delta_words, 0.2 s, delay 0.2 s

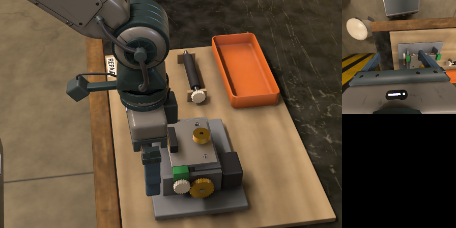R -40 620 584, 0 100 0, -18 0 98, 108. Base. Camera 784, 0 67 74, 100 0 0

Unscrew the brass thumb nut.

R right 20 up 2 away 26 cw 35 close 66 B500500500
